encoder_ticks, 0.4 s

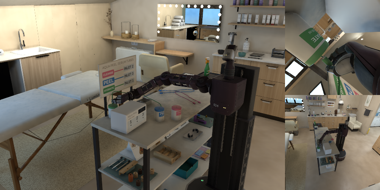R joints 46 90 -86 56 64 45 -50, 436 -702 994, 71 -71 2, 71 71 -2, 8, tips 14 30 104, 19 53 105, 5 49 105, -9 35 47, -18 35 43. Torso joints 643. Base. Camera 1575 700 1713, -67 -65 -35, -69 72 0
2574,3075,1070,2680,2771,2561,1485,8,14,30,104,19,53,105,5,49,105,-9,35,47,-18,35,43,643,0,0,2048

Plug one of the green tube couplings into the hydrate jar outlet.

2570,3070,1068,2679,2778,2564,1478,0,15,50,96,18,43,102,4,39,100,-9,35,47,-18,35,43,643,0,0,2048
